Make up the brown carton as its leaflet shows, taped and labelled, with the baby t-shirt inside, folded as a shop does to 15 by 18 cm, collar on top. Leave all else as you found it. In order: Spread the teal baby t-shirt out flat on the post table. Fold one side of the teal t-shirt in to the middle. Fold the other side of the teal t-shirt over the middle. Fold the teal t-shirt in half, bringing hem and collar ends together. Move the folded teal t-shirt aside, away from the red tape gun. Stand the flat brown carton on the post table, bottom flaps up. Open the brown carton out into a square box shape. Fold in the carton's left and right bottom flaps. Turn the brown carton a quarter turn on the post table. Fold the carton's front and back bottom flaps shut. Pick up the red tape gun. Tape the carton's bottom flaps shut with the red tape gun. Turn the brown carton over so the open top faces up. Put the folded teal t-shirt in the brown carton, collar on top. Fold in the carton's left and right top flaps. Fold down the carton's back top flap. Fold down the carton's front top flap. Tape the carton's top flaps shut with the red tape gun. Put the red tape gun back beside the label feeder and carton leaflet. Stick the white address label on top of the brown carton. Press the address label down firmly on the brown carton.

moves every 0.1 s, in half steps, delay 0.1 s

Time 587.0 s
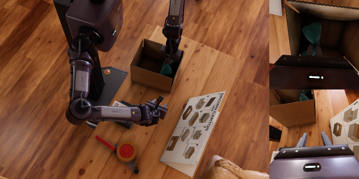C565 R539860398529571565591500459050e448776355 L553865462497600497406499535008e557755527

L516490499
L510494499499500498500
L503500501
L497506503
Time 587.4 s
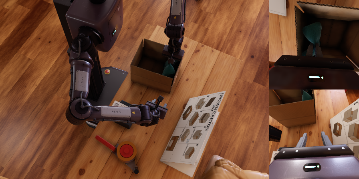C565 R539860398529571564591500459050e448776355 L556864461499600496406500535008e557754527

L491512505
L489514506
L487516506
L487518506
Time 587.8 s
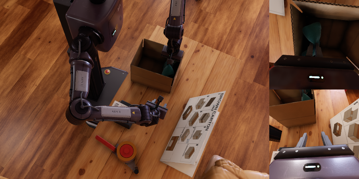C565 R539860398529571564591500459050e448776355 L554867462499600496406500535008e557756527

L486518507
L486518507
L484518508498500501500
L482518508
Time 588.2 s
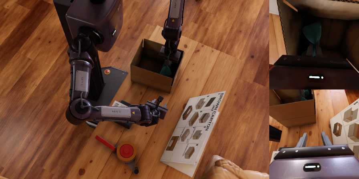C565 R539860398529571565591500459050e448776355 L551872463499600496406500535008e558759526

L481518511496500501500
L481518511
L480518509496500501500
L479518507
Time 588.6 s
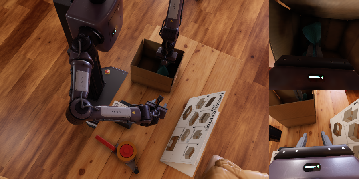C565 R539860398529571564591500459050e448776355 L547876464498600494406500535008e559762528

L482516508497500499500
L484516508497500497500
L482516508495500498500
L482516510e505522507
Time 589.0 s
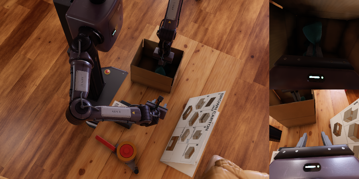C565 R539860398529571565591500459050e448776355 L543880465499600491406502535008e559764528

L484514510497500497500e505526509
L484514508497500497500e505526507
L482514508495500498500e502522506
L484512508495500498500e501516504
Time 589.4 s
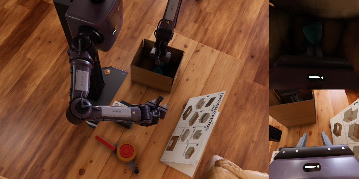C565 R539860398529571564591500459050e448775355 L540884467500599489406504535008e560769530

L484512508497500497500
L482512508497500497500
L478514510496500495500
L480514509496500495500
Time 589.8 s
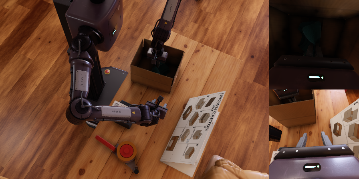C565 R539860398529571565591500459050e448775355 L536886468503599486406508535008e560772531

L480514509497500497500
L484510508497500497500
L487506506
L491504505
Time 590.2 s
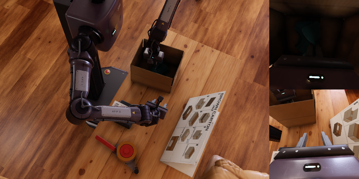C565 R539860398529571565591500459050e448775355 L532889470505599485407510534008e560774530

L495502504
hold
hold
L497500503501500502500
L493502505501500504500
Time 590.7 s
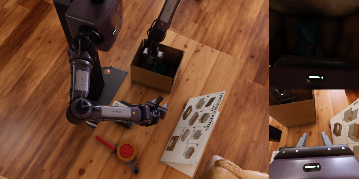C565 R539860398529571565591500459050e448775355 L532890470505599485407510534008e560775530

L491504505503500508500
L487504506503500509500
L486502507504500511500
L487502506504500511500
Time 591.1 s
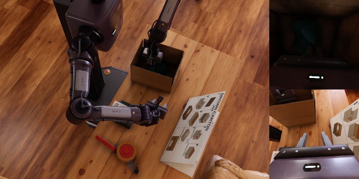C565 R539860398529571565591500459050e448775355 L529891471498599488406502535008e560775531

L489502506504500511500
L491500505503500509509e501512508
L491500505503500508500
L491500505503500508520
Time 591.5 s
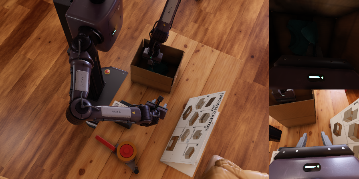C565 R539860398529571564591500459050e448775355 L528891471491599490406494535010e561777532

L493498505503500508500
L493500505503500508515
L495500504503500508500
L495498504502500506506
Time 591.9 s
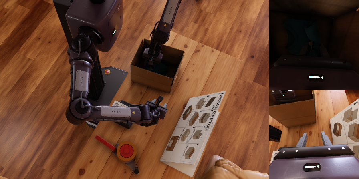C565 R539860398529571564591500459050e448775355 L526891472485599492407488534039e561778532

hold
L498496501501500502500
L498490501
L499482503502500499500
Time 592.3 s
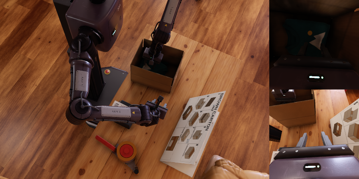C565 R539860398529571564591500459050e448775355 L526890472483598493407486534045e561777532

L499474503
L498468501
L500464500502500499500
L499462503
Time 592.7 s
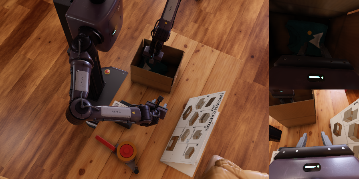C565 R539860398529571565591500459050e448775355 L526885472483598494407486534045e561774533

L498460501
L500462500
L501464502502502499500
L501466502504502499503
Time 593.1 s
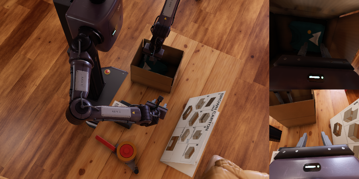C565 R539860398529571565591500459050e448775355 L526875471484599496407486534045e560768534

L503468501501500497500
L506472500501500496506
L510472499500500494500
L513470500500500494503
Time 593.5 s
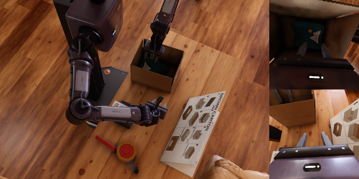C565 R539860398529571565591500459050e448775355 L528869471487599496407489535051e559764534

L517470500501500491500
L518472498501500491503
L516476499501500491500
L515478499500500494503
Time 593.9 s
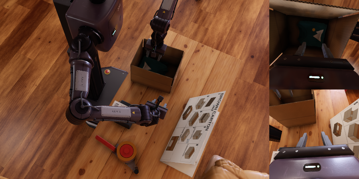C565 R539860398529571565591500459050e448775355 L532863470493600497406495534057e558759534

L510484499501500496500
L506490500
L503494501499500498500
hold
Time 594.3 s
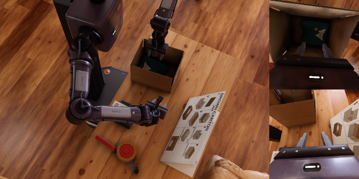C565 R539860398529571565591500459050e448775355 L534860470495600497406497534060e558757534

hold
hold
R499488503e506490500 L499490503e498484494
R499472503e506472500 L499472503e498468494
R499456503e506460500 L499458503e499460498
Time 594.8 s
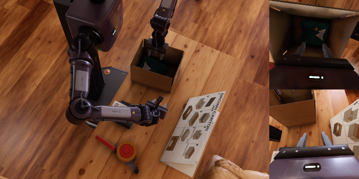C565 R539858398529571565591500459050e448773355 L534859470496600497406497534060e558753534

R497452503e504458501 L497454503e499460498
R497456503e506460500 L497458503e501460497
R499468503e509464501 L499470503e501468496
L499486503e501486496
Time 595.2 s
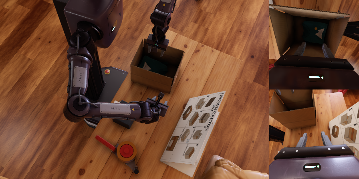C565 R539849398529571564591500459050e448764355 L533849470496600497406497534060e558745534

hold
hold
hold
hold
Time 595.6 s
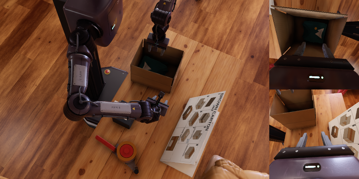C565 R539848398529571565591500459050e448763355 L534849470496600497406497534060e558745534

R497496503500502500500
R499498503501504502500 L499498503500496500500
R501498502499506504500 L499498503500492500500
R501498502498508507500 L499500503500490500500
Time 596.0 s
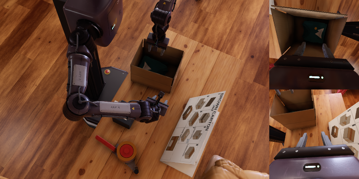C565 R539848398530571564590501457050e448763355 L533848470496600497405497532060e558745534

R501498502499510509500 L499500503500486500500
R500498500501514508500 L499498503501482502500
R500498500500516511500 L498498501501480502500
R503498501500518513500 L496498501498478501500
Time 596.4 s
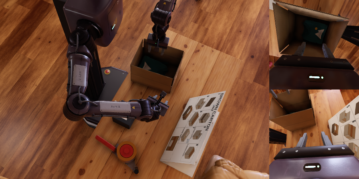C565 R539848398531573561586507449050e447763355 L534848470495600497402496521060e558746534

R503496501501520515500 L496498501498476501500
R503498501500522517500 L499500503501472502500
R503498501500524517500 L498500501501470502500
R502498499500526519500 L498498501501468502500
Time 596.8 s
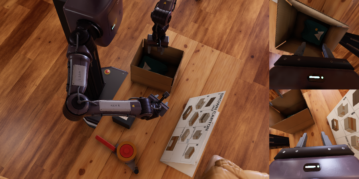C565 R540848398531576556575516436050e448763355 L533849469495600496400495502060e559748535

R502496499500528519500 L498498501501468502500
R503496501498528520500 L496498501498466501500
R503498501499528522500 L496498501498464501500
R504498501501528521500 L496498501501464502500
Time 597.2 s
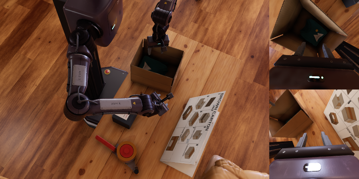C565 R541848397531581550557526422050e449763355 L533848469495600494403494476060e559750537

R504498499501530521500 L498500501501464502500
R503498497499530522500 L498500501501462502500e501502502
R502498499499530522500 L496498501499462503500
R503498501499532522500 L496498501499462503500
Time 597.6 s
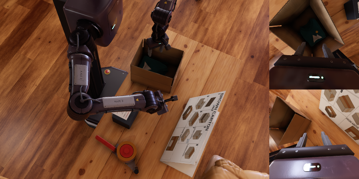C565 R542848396527586543533534412050e453762355 L533848468495600493414492450060e559751538

R503496501499530522500 L498498501501462502500
R503496501499530522500 L498498501501464502500
R503498501499530522500e534488505 L496500499499464503500
R503498501501528521500 L496500499499464503500
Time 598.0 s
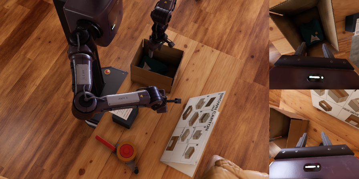C565 R543847396522590537505537407050e458761356 L532848468495600492432491427060e560753538

R503498501501528521500 L498498501501466502500
R503498501500528519500 L498498501501466502500
R503498501500526519500 L498498501500468500500
R503498501500524517497 L496500501500470500500
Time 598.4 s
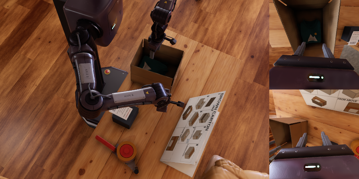C565 R544847396516593534479536409050e464760357 L532848468496599491454490412060e560754539

R503498503501524515500 L496500501499470503500
R505498502500526513494 L496498501499472504500
R508498504501526510500 L496498499499472504500
R508498506501528508497 L496500499499470504500
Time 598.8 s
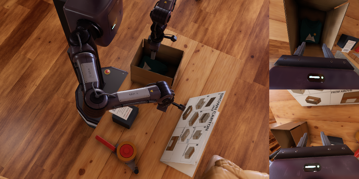C565 R545847396512594532458534415044e467760358 L532848467496599490475489404060e560756539

R511498507501528508500 L496500499499468504500
R512496509501530508497 L496500499500468506500
R513496508501530510500 L494500500500468506500e500502500
R514498510501530510497 L494498500500466506500
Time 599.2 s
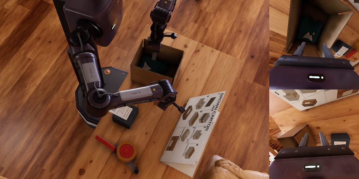C565 R548847396512595530438531428038e470760358 L531848466494599489499489401060e560758540

R515498512501532510500 L495498498499466504500
R514498510501532510496 L495500498499466504500
R517498511503532509500 L493500498500466506500
R518498511503532509500e527496512 L494500500500466506500
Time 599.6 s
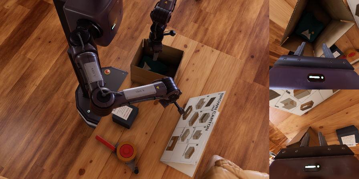C565 R552847398512595529421526445031e474761360 L530848465494599487526489404060e560760540

R519498512501532510500e529496511 L496500499499466504500
R519496512501532510494 L495500498499466504500
R517498513501532510500 L493500498500466506500
R517498513501530508497 L493500498500468506500
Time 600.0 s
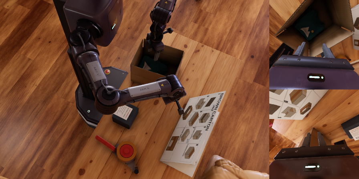C565 R556847400511595528408520467025e479761362 L529849465493599485550491414060e560762541

R517498513501530508500 L493500498499468504500
R517498513501530510497 L493500498499468504500
R517498513501528510500 L495500498499470504500
R517498513501526508497 L495500498500472506500
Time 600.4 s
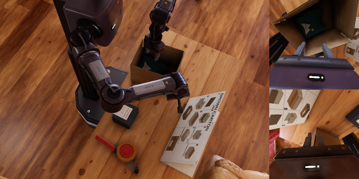C565 R560847403510596526401513489019e484762365 L528849464493598483570493429060e560764541

R517498511501526508500 L495500498500472506500
R515498512502526506497 L494500500501474504500e502500499
R514498510502522506500 L494500500501476502500
R512498509500520506497 L495500498499476503500
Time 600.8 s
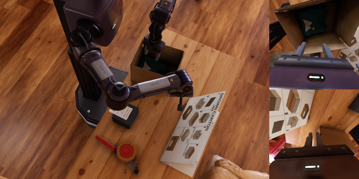C565 R564847405510596525401508509013e488764367 L527849463493598483583496445060e560765541

R512498511500520506500 L495500498499478504500
R512498511502518506500 L496500499499482504500
R510498509501516504500 L496500499499484503500
R507498508501514504497 L496498499501486502500
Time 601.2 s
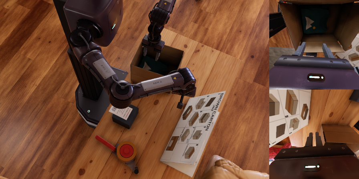C565 R567847406509596525403503523010e491764369 L527849462493598481591499459060e560766541

R505498507501510504500 L496498499501488502500
R504498505499508503495 L496500501500490500500
R503498503499506503500 L498500501500494500500
R501498504
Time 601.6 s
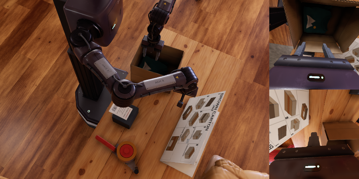C565 R569847408508597524405500531000e493765371 L526849462494598481594499467060e560767540

R499498503500502500500 L499498503500498500500
hold
hold
hold
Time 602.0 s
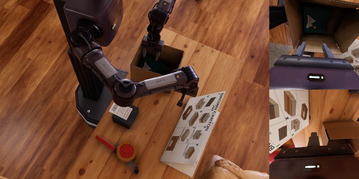C565 R569847408508597524405500532000e493765371 L526849462494598481595500468060e560767540

B497502500
R499498503 B487509498
B474518496
B463526495
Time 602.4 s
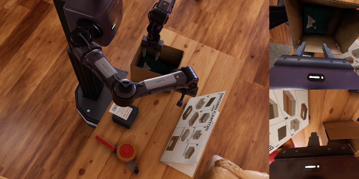C565 R567848409508597525405499532000e489765376 L525850464493598481595500468060e557767545

B458531494
B457531494
B463527495
L506504492 B473519497
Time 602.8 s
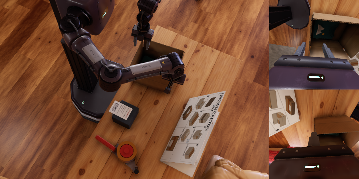C565 R552846429509597524406501534000e474765394 L510849484494598480594499466060e545767562

L507504489501500502500 B487509498
hold
hold
hold
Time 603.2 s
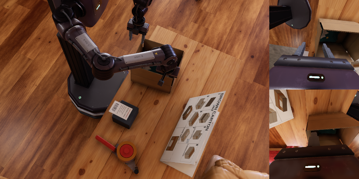C565 R549847432509597524406500534000e472765397 L507850488493598481594500465060e543767565

hold
hold
hold
hold
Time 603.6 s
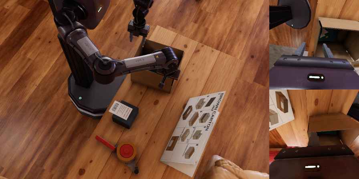C565 R549847432509597524406500534000e472765397 L507849487493598481594500465060e543767565

hold
hold
L498500501500500500497
R502498506
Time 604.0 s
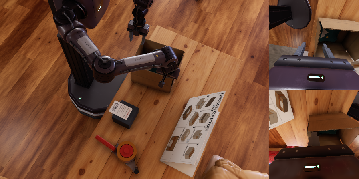C565 R549847432509597524406500534000e472765397 L507850487493598481594500465060e543767565

R508498512 L495498504
R519500519 L495500504500500500497
R529502524
R536504525 L497502503500500500497
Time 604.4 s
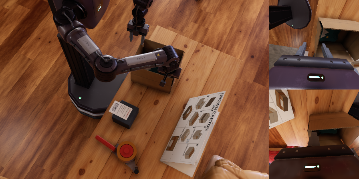C565 R552847434509597524406500534000e476765401 L507850487493598481594500465054e543767565

R540504529 L492502503
R540504530 L491502503500500500497
R540504530 L492502503
R537506527 L492502503500500500497
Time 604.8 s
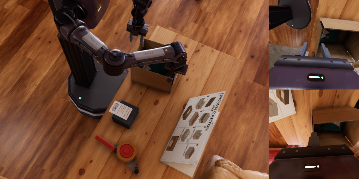C565 R562848440508597524406500534000e485766410 L506850488493598481594500465048e543768564

R532508525 L494502502
R524508519 L494504502500500500497
R515506512 L496504501
R506510506 L496506501498500501497
